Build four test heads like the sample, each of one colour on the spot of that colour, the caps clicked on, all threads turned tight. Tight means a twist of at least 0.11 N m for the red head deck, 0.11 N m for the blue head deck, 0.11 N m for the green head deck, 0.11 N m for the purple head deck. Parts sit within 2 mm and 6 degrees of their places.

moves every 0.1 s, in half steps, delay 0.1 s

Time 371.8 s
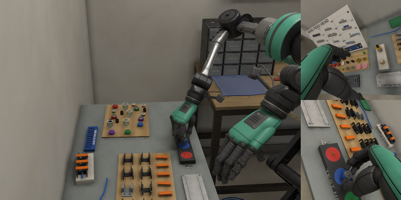C528 R530698542500600500429500430017t515528624i525561626m506559625r490543556l478542551e582613627 L549629412500600500589500546096t515512623i521394624m504394625r487393622l472396602e636633407

R500506498
R500514496
R500514496
R498508500
R500506500
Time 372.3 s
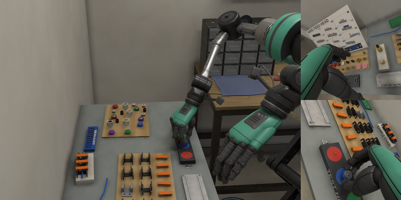C528 R530700541500600500429501430017t515528624i525561626m506559625r490543556l478542551e581614627 L549629412500600500589500546096t515512623i521394624m504394625r487393622l472396602e636633407

R500508500
hold
Ri497489496m500493497
hold
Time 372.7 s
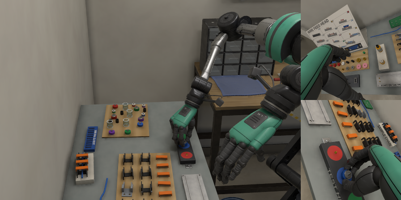C528 R530701541500600500429500430017t515528624i525561626m506559625r490543556l478542551e581615627 L549629412500600500589500546096t515512623i521394624m504394625r487393622l472396602e636633407

hold
R504500500500518500500
R506500502500540500500
R506498500500568500500
R504498500500588500500
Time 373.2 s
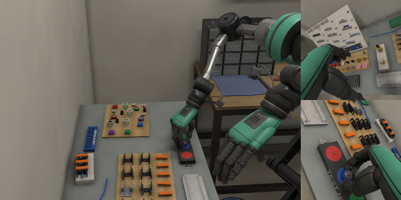C528 R530701541500600500421500439017t514528624i524561626m507560625r490543556l478542551e581616626 L549629412500600500589500546096t515512623i521394624m504394625r487393622l472396602e636633407

R504498498498600500500
R502498498498604500500e472582455
R502498496500604500500
R502498496502598500500t504517495
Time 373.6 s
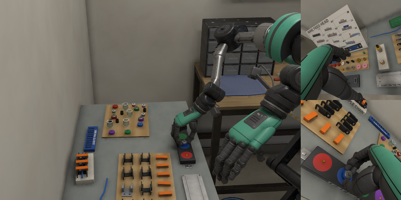C528 R530702542500600499400500498017t514528624i524561626m507560625r490543556l478542551e578628622 L549629413500600500589500546096t515512623i521394624m504394625r487393622l472396602e636633407

R502498496502582500500
R500498496500562500500
R500498496500534500500e486522469
R500498496500514500500
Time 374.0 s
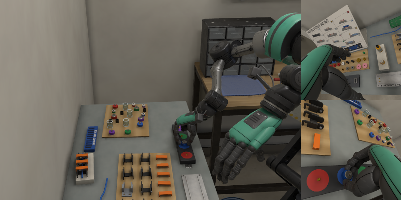C528 R530702542500600500415500552017t514528624i523561625m507560625r490543556l478542551e573642610 L549629413500600500589500546096t515512623i521394624m504394625r487393622l472396602e636633407

hold
Rt506517495
hold
R502498496500512500500
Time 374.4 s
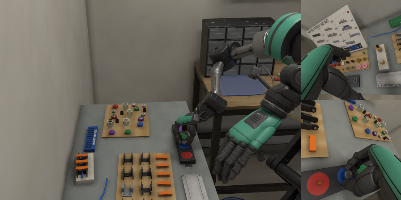C528 R530702542500600500418500558017t514528624i523561625m507560625r490543556l478542551e572643609 L549629413500600500589500546096t515512623i521394624m504394625r487393622l472396602e636633407

R504498496500532498500e483504475
R504498496498552498500e470502461
R502498496498566500500e464498452
R502500494500574500500e453484448
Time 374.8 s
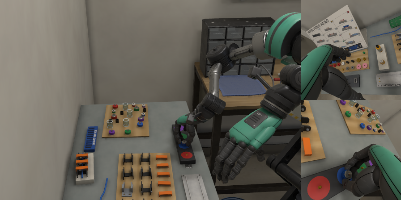C528 R531701542500600500431500572017t516528624i523561626m507560625r490543556l478542551e569643605 L549629413500600500589500546096t515512623i521394624m504394625r487393622l472396602e636633407

R502500494500584498500e441454443
R500500494498598498500t502517495e439442441
R498498496498610498500e453452446
R498498496500616498500e468466456
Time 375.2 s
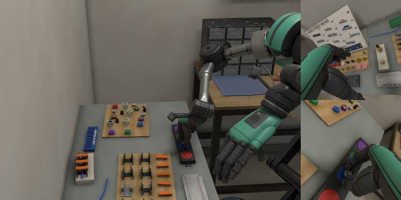C528 R531702542500600500481500598017t516529624i524562626m507560625r490543556l478542551e559636595 L550629413500600500589500546096t515512623i521394624m504394625r487393622l472396602e636633407

R498498496500616498500e474464467
R498500496498616498500e479458481
R496498496498616500500e490470499
R496498498498618500500
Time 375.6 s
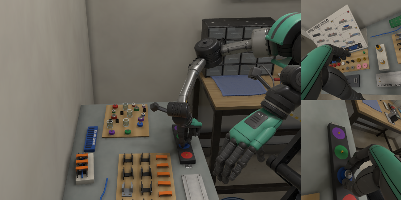C528 R531702541500600501556500583017t516529624i524562626m507560625r490543556l478542551e554629588 L550629412500600500589500546096t515512623i521394624m504394625r487393622l472396602e636633407

R496500498498618500500
R496500500498618500500
R496500502498616500500
R496498502496616500500
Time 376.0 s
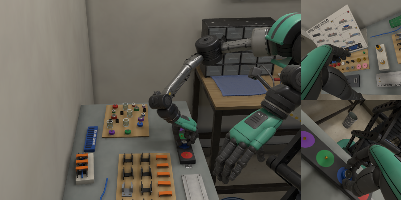C528 R531702541500600501598500517017t516529624i524562626m507560625r490543556l478542551e556629593 L550629412500600500589500546096t515512623i521394624m504394625r487393622l472396602e636633407

R496498502496616500500
R496500504498616500500
R498500504498616500500
R498498504498618500500
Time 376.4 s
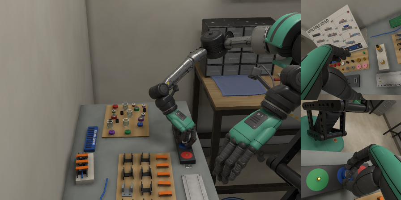C528 R530702541500600501582500442017t516529624i524562626m507560625r490543556l478542551e563627607 L549629412500600500589500546096t515512623i521394624m504394625r487393622l472396602e636633407

R500498504498616500500
R500500504498614500500
R500500504498604500500
R502498504498584500500
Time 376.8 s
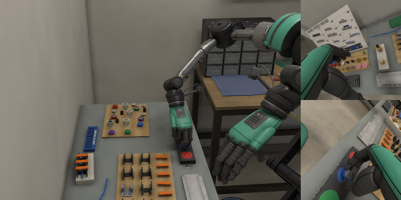C528 R530702541500600501517501401017t516529624i524562626m507560625r490543556l478542551e574620620 L549629412500600500589500546096t515512623i521394624m504394625r487393622l472396602e636633407

R502498504498556500500
R502498502500528500500
hold
hold
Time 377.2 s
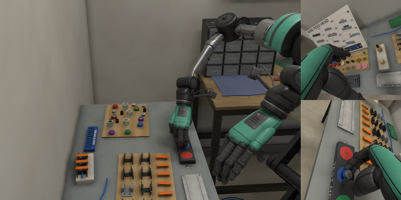C528 R530702541500600500475500403017t516529624i524562626m507560625r490543556l478542551e579616625 L549629412500600500589500546096t515512623i521394624m504394625r487393622l472396602e636633407

hold
Rt501509498i499493498m499495498
R504498502500496500500t500501500i500499500m500499500
R504498502500494500500t500499500i500501500m500501500
R502500502500490500500t500499500i500502500m501502500
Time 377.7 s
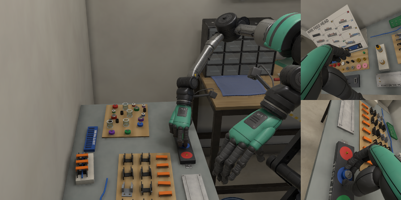C528 R530701541500600500475500403019t515528624i524563626m506561626r490543556l478542551e579616625 L549629412500600500589500546096t515512623i521394624m504394625r487393622l472396602e636633407

R502500502500476500500t500498500i500502500
R502500502500458500500t500497500i500502500m500502500
R500500500500426500500t500496500i500505500m500507500r500499502l500499501
R500500500500400500500t500499500i500504499m500507499r500498506l501498505
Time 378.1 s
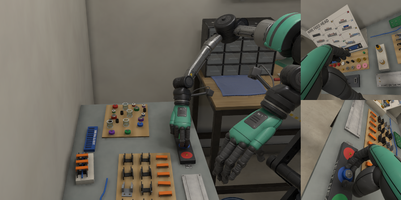C528 R530702542500600500496500400025t515525624i524566626m507565626r490543556l478542551e577617624 L549629412500600500589500546096t515512623i521394624m504394625r487393622l472396602e636633407

R498500498500384500500r500499505l500499504e443540439
R498498498500380500500m500501500r500499503l501498504
R498498496500380500500m500499500r500500502l501498503
R500500498502380502500r500500502l501499503
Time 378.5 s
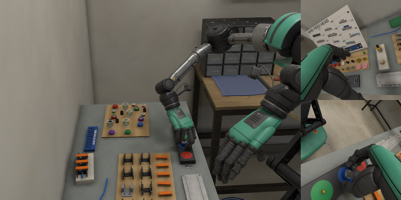C528 R530701541500600499568499427030t515525624i524569625m507570625r490541561l478539556e567624613 L549629413500600500589500546096t515512623i521394624m504394625r487393622l472396602e636633407

R500500498502380502500r500500502l500500503
R500500500502380502500r500500502
R500500500504382502500r500500502e464502430
R500498500504382502500
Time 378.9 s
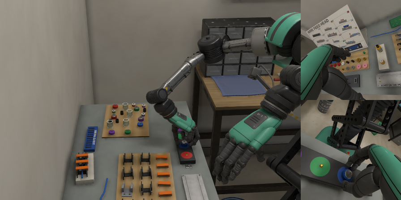C528 R531702541500600498600500500030t515525624i524569625m507570625r490541564l478539559e558629598 L549629412500600500589500546096t515512623i521394624m504394625r487393622l472396602e636633407

R500498500504380502500r500499501
R500500500502380502500r500499501e482482467
R500500500502380502500e483462479
R500498500502380502500e485456489
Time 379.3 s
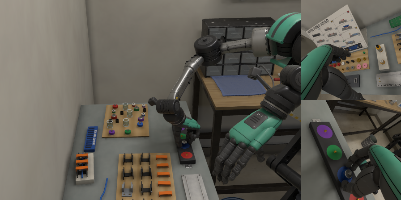C528 R531702541501600499568500573030t515525624i524569625m507570625r490540566l478539559e554628588 L549629412500600500589500546096t515512623i521394624m504394625r487393622l472396602e636633407

R500498502502380502500
R500500502500382502500
R500500502500382500500
R502500500500382500500
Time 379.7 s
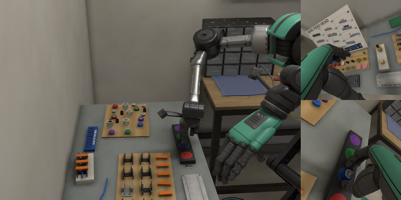C528 R531702541500600500492500600030t515525624i524569625m507570625r490540566l478539559e552621589 L549629412500600500589500546096t515512623i521394624m504394625r487393622l472396602e636633407

R502498500502382502500e519470553
R502498500500382502500
R500498502500382500500
R500500502500382500500
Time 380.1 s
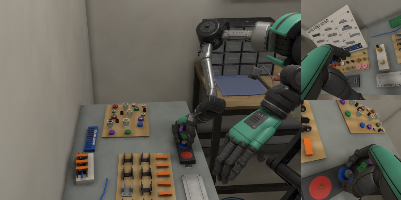C528 R531702541500600500422500562030t515525624i524569625m507570625r490540566l478539559e556616599 L549629412500600500589500546096t515512623i521394624m504394625r487393622l472396602e636633407

R498498502500382502500
R500500502500382502500
R500500502500388502500
R498500502500394500500
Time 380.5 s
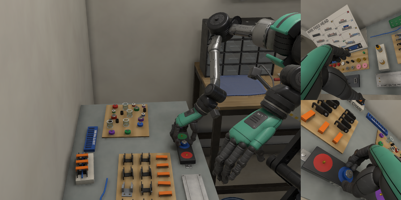C528 R531702541500600501401501485030t515525624i524569625m507570625r490540566l478539559e569613617 L549629413500600500589500546096t515512623i521394624m504394625r487393622l472396602e636633407

R496500502498408500500
R494500502498426500500
R494500502498454500500
hold
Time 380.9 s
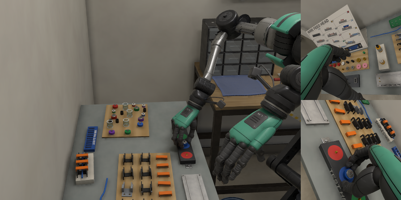C528 R531702541500600501426501432030t515525624i524569625m507570625r490540566l478539559e579613626 L549629412500600500589500546096t515512623i521394624m504394625r487393622l472396602e636633407

R498500502498496500500
hold
hold
R500500500500502500500t500504500i500497500m500496500
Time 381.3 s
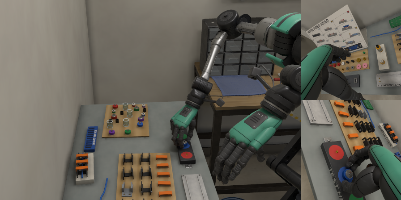C528 R531702542500600500429500429030t515525624i524569625m507570625r490540566l478539559e580613626 L549629412500600500589500546096t515512623i521394624m504394625r487393622l472396602e636633407

R500500500500504500500t500505500i500496500m500495500
R500500500500506500500t500505500i500496500m500495500
R500498500500510500500t500504500i500496500m500495500
R500498500500524500500t500499500i500496500m500495500
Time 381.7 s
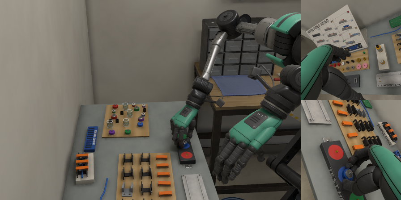C528 R530702542500600500427500431021t515529625i524565625m507564625r490540566l478539559e580613626 L549629412500600500589500546096t515512623i521394624m504394625r487393622l472396602e636633407

R502500500500542500500i500498500m499500500
R502502500500574500500t500507498i499498499m499497498
R502500500500600498500t501514496i499495498m499494497r500500497l501501498
R500498498500616500500t502518495i498492498m500491497e431518439
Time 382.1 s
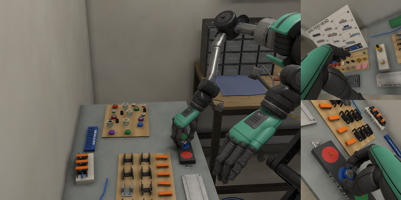C528 R531702542500600500407500462019t515530624i524564625m506563625r490540566l478539559e577613624 L549629412500600500589500546096t515512623i521394624m504394625r487393622l472396602e636633407

R500498498500620500500m500492497r500500497l501501497
R500500498500620500500r500500497e423522410
R500498498500620500500i499492497l500500498
R500498500502620500500r500500497l500500498
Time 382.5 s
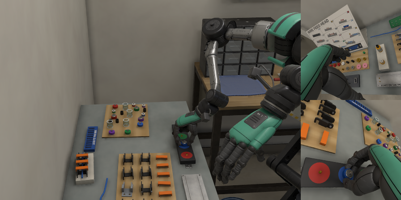C528 R531702541500600499409500541017t515531624i524563625m506562625r490540562l479540556e564617611 L549629412500600500589500546096t515512623i521394624m504394625r487393622l472396602e636633407

R500500500502620498500
R500500498500620498500i498493498r500501497l500501498e468524428
R500498498500620498500
R500500500500620498500r500501498l500501498e481510449
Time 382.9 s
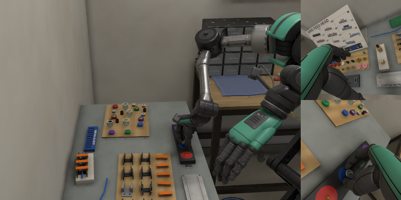C528 R531702541499600500468500595017t514531624i524563625m506562625r490541558l478541553e555622595 L549629412500600500589500546096t515512623i521394624m504394625r487393622l472396602e636633407

R500500500500620498500e486498463
R498498500498622498500
R498500500498622498500r500501499l500501499
R500500500498620498500
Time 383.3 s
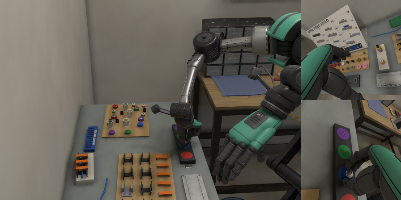C528 R531702541499600501548500588017t515531624i523563625m506562625r490541557l478541552e552624587 L549629412500600500589500546096t515512623i521394624m504394625r487393622l472396602e636633407

R500500500498620498500
R500500500498620498500r499501499e514502537
R500500502496620500500
R500500502496620500500
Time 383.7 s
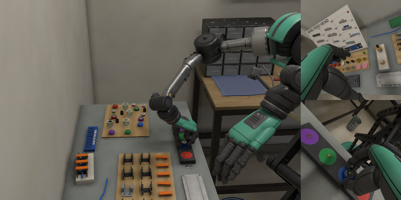C528 R530702541500600501597500524017t515531624i523563625m506562625r490542556l478542551e554626590 L549629412500600500589500546096t515512623i521394624m504394625r487393622l472396602e636633407

R500500502496620500500
R500500500498620500500
R500500500498622500500
R500500500496622500500
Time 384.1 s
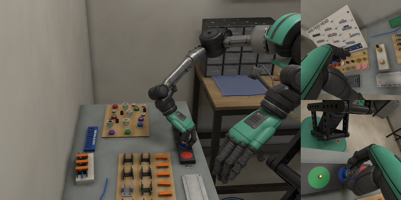C528 R530702541500600502584501446017t514530624i523563625m506562625r489542556l478542551e560625604 L549629413500600500589500546096t515512623i521394624m504394625r487393622l472396602e636633407

R500500502496620500500
R500500502496618500500
R500500502498614502500
R500500502498598502500
